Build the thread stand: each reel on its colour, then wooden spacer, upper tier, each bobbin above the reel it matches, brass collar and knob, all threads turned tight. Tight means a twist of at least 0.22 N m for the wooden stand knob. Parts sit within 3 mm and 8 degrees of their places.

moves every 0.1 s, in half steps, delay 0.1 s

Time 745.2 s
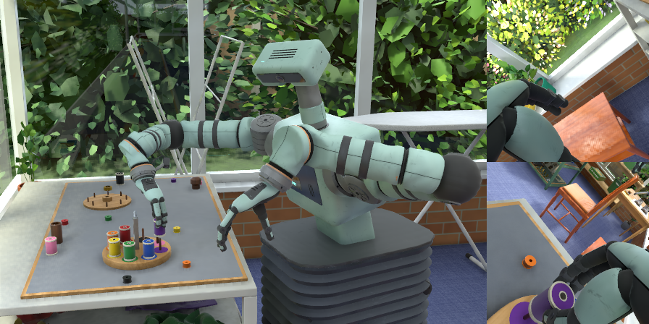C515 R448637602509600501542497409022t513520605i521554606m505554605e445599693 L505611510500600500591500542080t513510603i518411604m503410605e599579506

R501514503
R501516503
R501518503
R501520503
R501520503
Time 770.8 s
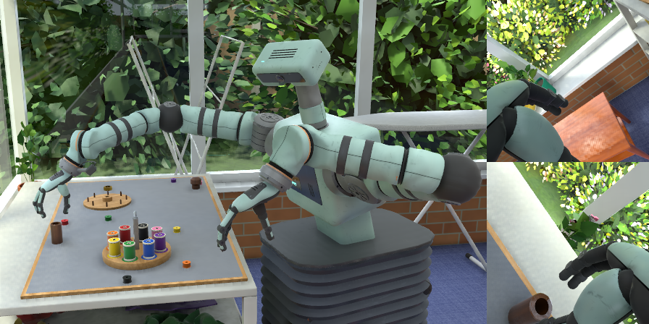C515 R373639626500600500409500458045t512511605i520568606m505568605e445584689 L505611510500600500591500542080t513510603i518411604m503410605e599579506

R505518504
R504526501
R502530501t500504500i500497500m500497500
R502526501t500506500i500495500m500495500
R503518503i500495500m500495500
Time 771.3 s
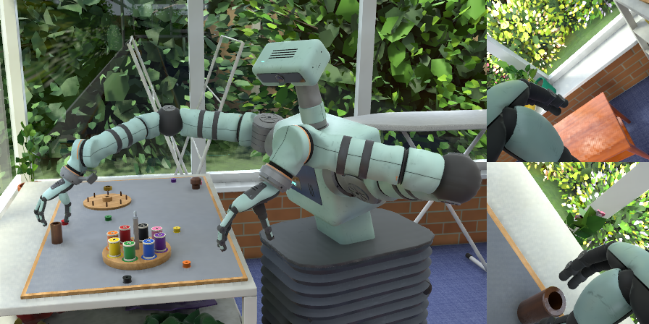C515 R373646626500600500409500458042t512512605i520567606m505567605e445587689 L505611510500600500591500542080t513510603i518411604m503410605e599579506

Rt500505500i500495500m500495500
Rt500504500i500494500m500495500
R502496501t500504500i500494500m500495500
Rt500504500i500494500m500495500
Rt500504500i500494500m500495500
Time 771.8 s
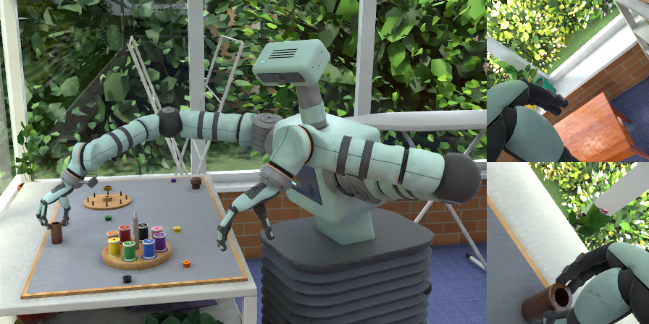C515 R373648626500600500409500458027t513519605i520558606m505559605e445588689 L505611510500600500591500542080t513510603i518411604m503410605e599579506

Rt500500499i500499500m500495500
R504494501m500495500
R504482501500498500500t500504499i500497499m500499499
R511464500500494500500t501510499i499494499m500498499
R533444491500486500500t501511499e506468513
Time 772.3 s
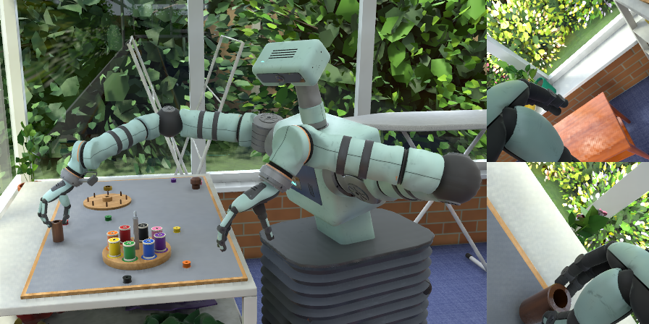C515 R374645626500600500410500457024t512519604i520556606m505555605e445588689 L505611510500600500591500542080t513510603i518411604m503410605e599579506

R555430484500478500500t501511498i499494499m500497499
R573428475498476499500t501511497i499492498m500496498
R584436473499474497500t501512497m500495498
R587442470501474498500t501513497i499491497
R590446469500474500500i499491497m500495498
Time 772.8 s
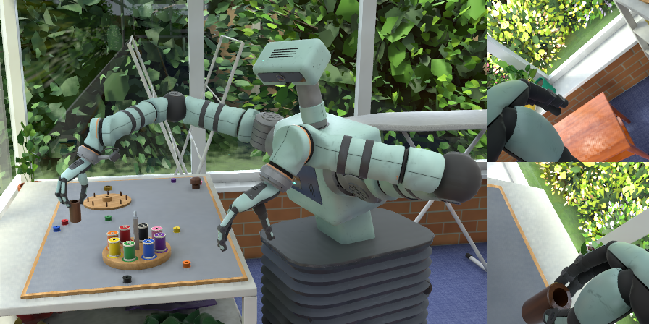C515 R391628619500600500421500439022t512521604i520556606m505555605e448578697 L505611510500600500591500542080t513510603i518411604m503410605e599578506

R593450468501474498500
R594454468501474498500t502514496
R597458467501472498500e509474499
R597462467501472498500
R594470468499470497500
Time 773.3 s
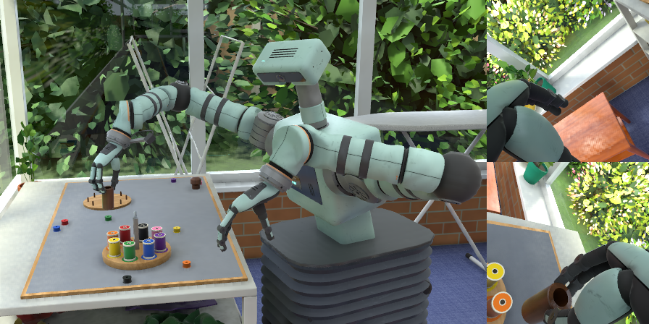C515 R416616610499600500439500421021t512521604i521555605m505555605e451570700 L505611510500600500591500542080t513510603i518411604m503410605e599578506

R587480470499470497500
R563492480501476498500
R533502491501484498500
R513504498498492499500
R504500501498496499500
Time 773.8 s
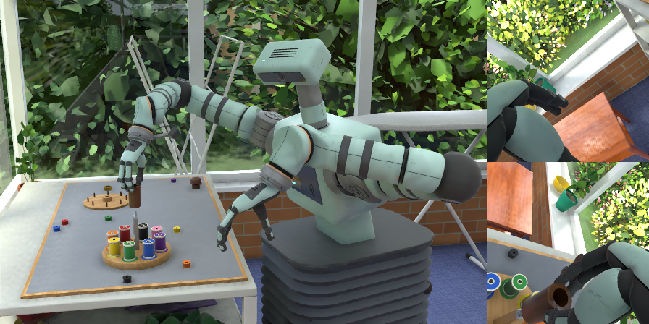C515 R433614604500600500456500410021t512521604i521555605m505555605e451568699 L505611510500600500591500542080t513510603i518411604m503410605e599578506

hold
hold
R499502502499500496500
R497506503496500492500
R497510503498500495500
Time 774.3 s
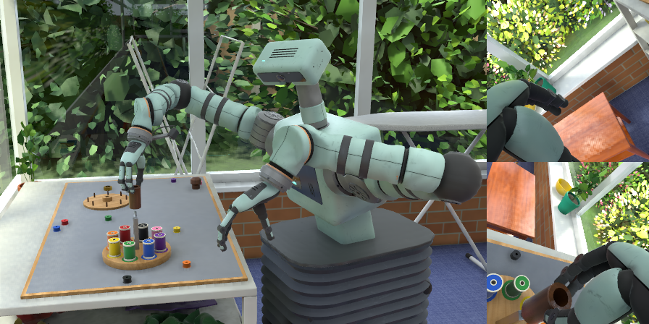C515 R433615604503600499457501410021t512521604i521555605m505555605e451569699 L505611510500600500591500542080t513510603i518411604m503410605e599578506

R499512502
R501514503
R503516503
R501528503t503514497i498491498
R502542501
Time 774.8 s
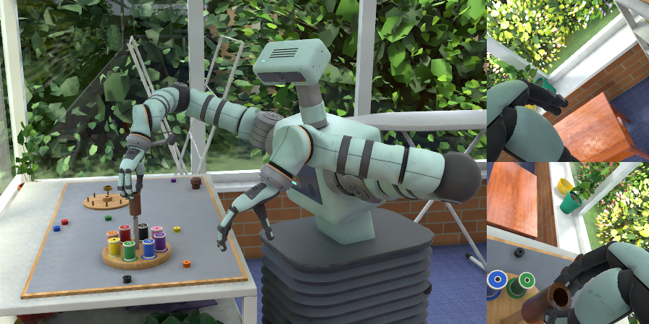C515 R432620604504600499457501410021t512521604i521555605m505555605e450571699 L505611510500600500591500542080t513510603i518411604m503410605e599578506

R502548501
R501548503
R501548503e494518494
R501548503
R501546503
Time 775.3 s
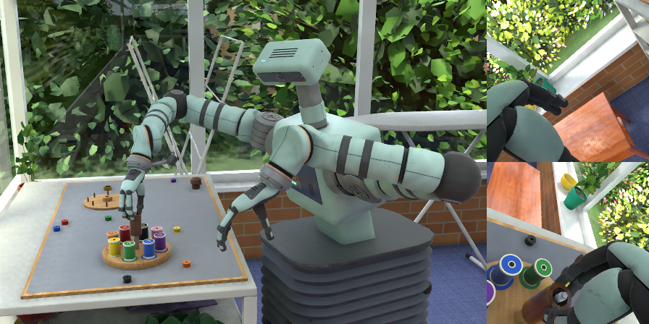C515 R432632604504600499457501410022t513521605i520556606m505555605e448577699 L505611510500600500591500542080t513510603i518411604m503410605e599578506

R503546503
R501530503
R502514501
hold
hold
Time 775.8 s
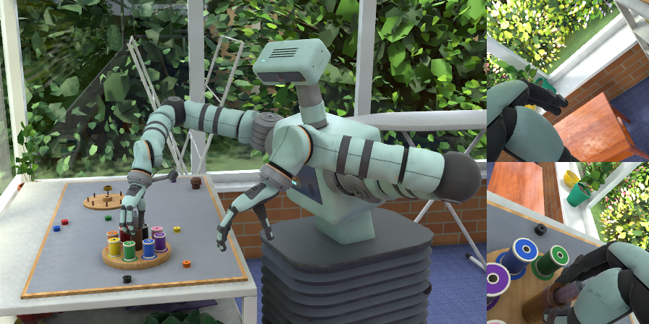C515 R432643604504600499457500410022t513521605i520556606m505554605e447582698 L505611510500600500591500542080t513510603i518411604m503410605e599578506

hold
hold
R501498503t501507499i499495499m500498500
R501496503t499500500i500499500m500500501
Rt500499500i500501500m500501500
Rt500499500i500502500m500502500
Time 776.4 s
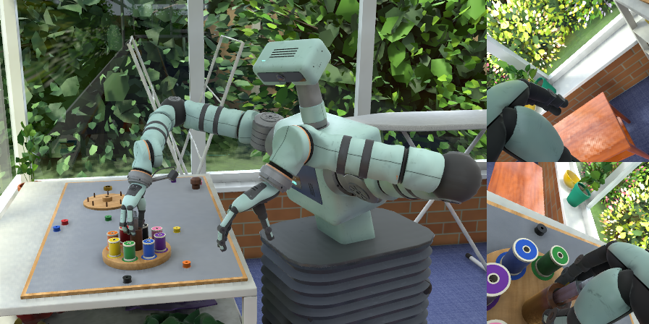C515 R432642604504600499457501410024t513520605i520556606m505555605e447582698 L505611510500600500591500542080t513510603i518411604m503410605e599578506

Rt500498500i500503500m500503500
R501496503t500498500i500503500m500503500
R501482503t500492500i500509500m500508500
R501464504500502500500t500494500i500507500m500508500
R496440516500506500500i500505499
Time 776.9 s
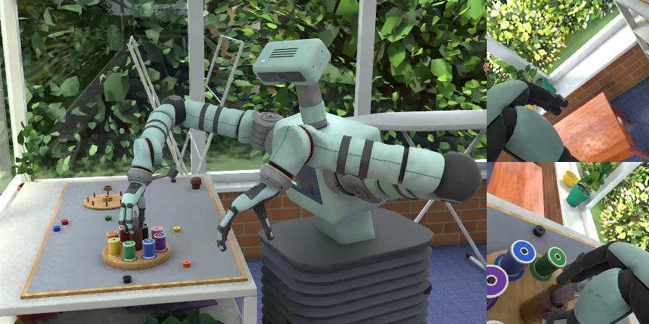C515 R432640604504600499457501410035t513515605i520563606m505561605e447581698 L505611510500600500591500542080t513510603i518411604m503410605e599578506

R489420530500510500500
R478424554500512500500
R470442576500514500500t500499500i500501500m500501500
R465462590500514500500t500497500i500503500m500503500
R461476595501514503500
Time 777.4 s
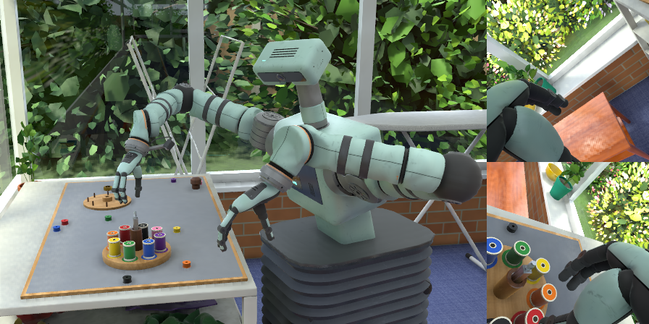C515 R427623618504600498448500415042t513512605i520566605m505566605e453573709 L505611510500600500591500542080t513510603i518411604m503410605e599578506

R459488596501514503500
R461498596502514501500
R461504596502514501500
R461510596502514501500
R461514596502514501500
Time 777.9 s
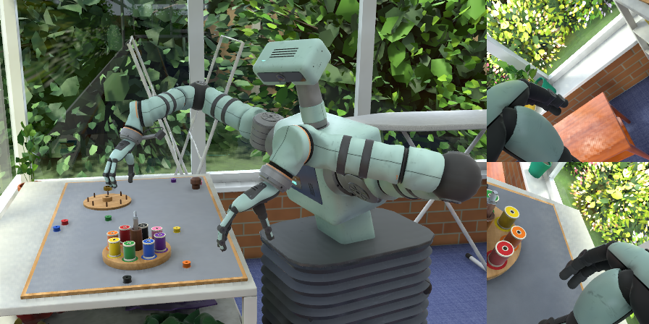C515 R415622644502600498437500423046t512510605i520569605m505568605e464573726 L505611510500600500591500542080t513510603i518411604m503410605e599578506

R461516596502512501500
R462518593500512500500
R462522593500514500500
R462524593502514501500
R462526593501512503500
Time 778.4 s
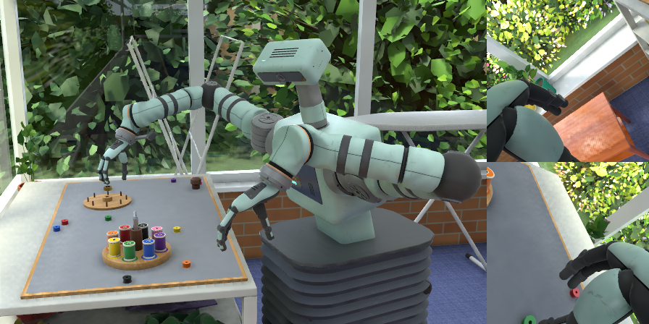C515 R404628671502600498427500431046t512510605i520569605m505568605e473575736 L505611510500600500591500542080t513510603i518411604m503410605e599578506

R462528593501512503500
R465530591502514501500
R465532590502514501500
R464536587501514503500
R466538583501514503500
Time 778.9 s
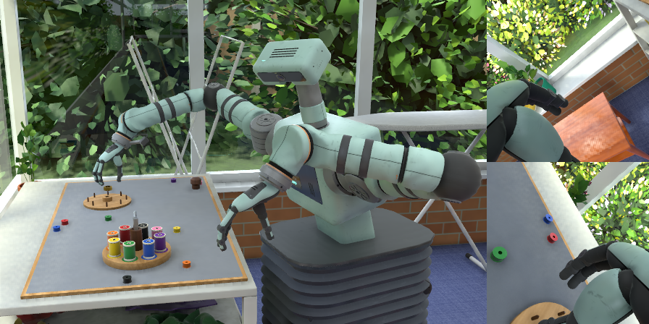C515 R393638696501600499419500441046t512510605i520569605m505568605e476576739 L505611510500600500591500542080t513510603i518411604m503410605e599578506

R470538576502514501500e484510490
R478532554502514501500
R487522529501510503500
R497512514502506501500
R502502505502502501500
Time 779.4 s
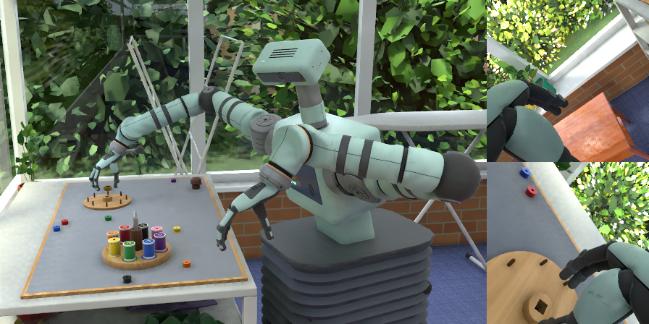C515 R387647711500600499414500450046t512510605i520569605m505568605e474579738 L505611510500600500591500542080t513510603i518411604m503410605e599578506

hold
R503496499
R501498498
R501506496
R504516495
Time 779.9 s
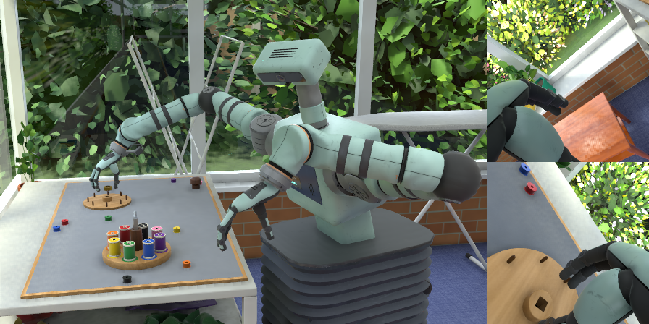C515 R387648712500600500413500451046t512510605i520569605m505568605e474579738 L505610510500600500591500542080t513510603i518411604m503410605e599578506

R504526495
R501530498t500503500i500497500m500497500
R502524501t500505500i500495500m500495500
R502514501t500505500i500495500m500495500
R503506499t500505500i500495500m500495500
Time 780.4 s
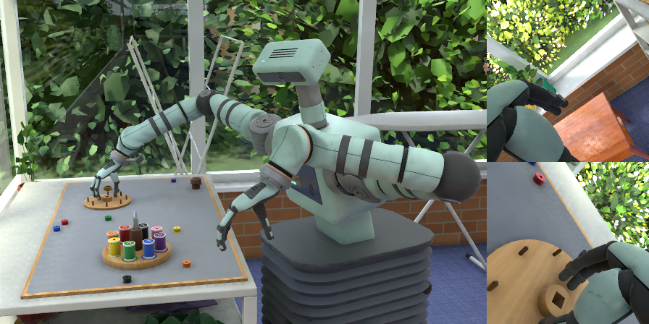C515 R387655711500600500413500451040t513513605i520566605m505565605e472581737 L505611510500600500591500542080t513510603i518411604m503410605e599578506

Rt500505500i500495500m500495500
Rt500505500i500495500m500495500
Rt500505500i500495500m500495500
Rt500505500i500495500m500495500
Rt500500499i500495500m500495500
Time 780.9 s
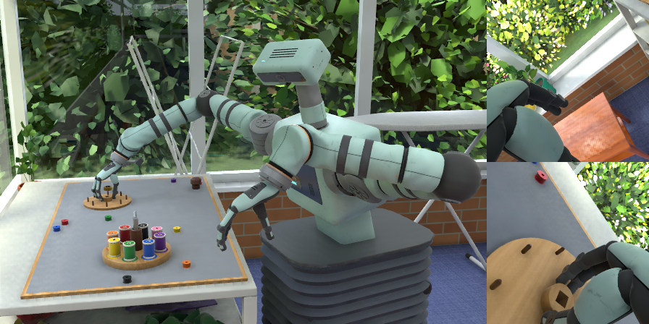C515 R387656711500600500413500451028t513518605i520558605m505558605e471582737 L505610510500600500591500542080t513510603i518411604m503410605e599578506

Ri500495500m500500499
Rt501512497i499496499m500495498
Rt502524494i499493498m500492497
R503496499t502528492i498491497m499489496
Rt501521494i499492497m499491496
Rm500490496
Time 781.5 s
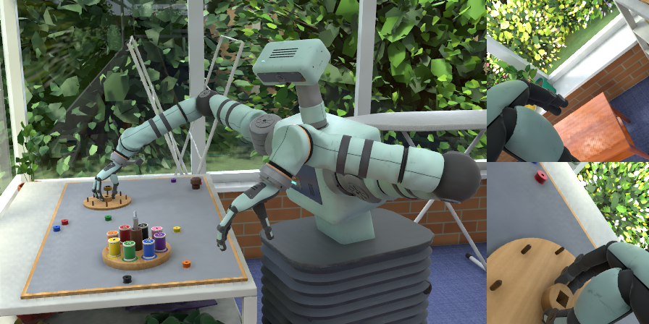C515 R387656711500600500413500451023t513521604i520556605m505557605e471581737 L505610510500600500591500542080t513510603i518411604m503410605e599578506

Ri499491497
Rm500489496
R503486499t502521493i498490497
R504470495502502501500t502522493
R512452479502504501500
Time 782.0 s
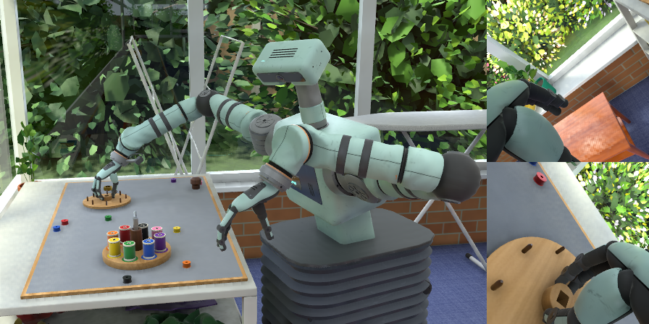C515 R387654710500600500413500451023t513521604i520556605m505557605e472581737 L505611510500600500591500542080t513510603i518411604m503410605e599578506

R523434455500504500500m500488496
R533430433500506500500t502525491i499488496m500487495
R538436418500508500500t502527490i499487496
R539444410498506499500m499486494
R542450409498506499500t502526490i498488496
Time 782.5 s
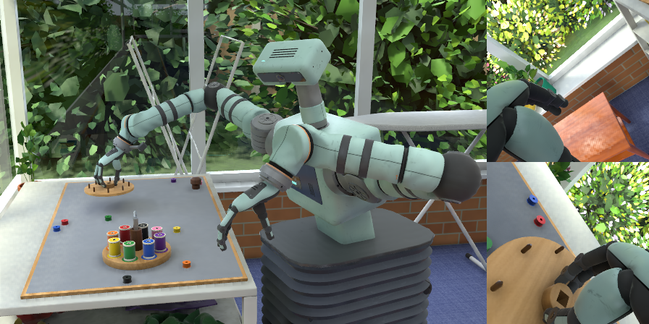C515 R394638694500600501410500456023t513521604i521556605m506557605e477576739 L505610510500600500591500542080t513510603i518411604m503410605e599578506

R542456409500506500500
R542458407498506499500
R543460405498506499500
R544462403498506499500e465490466
R544466403498506499500e460486458
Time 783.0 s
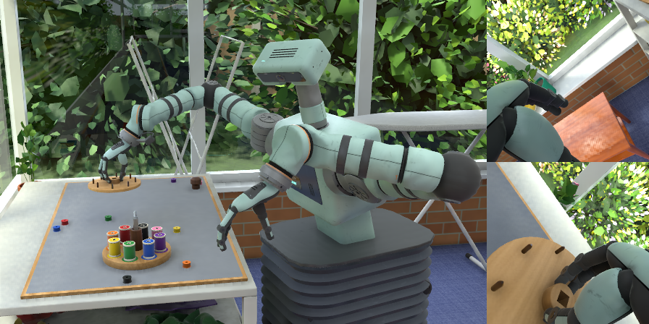C515 R405628668500600501408500461022t513522604i520556605m505557605e473574736 L505611510500600500591500542080t513510603i518411604m503410605e599578506

R544468403500506500500
R546470404500506500500
R546472404498506499500
R544476403498506499500
R544478403498506499500
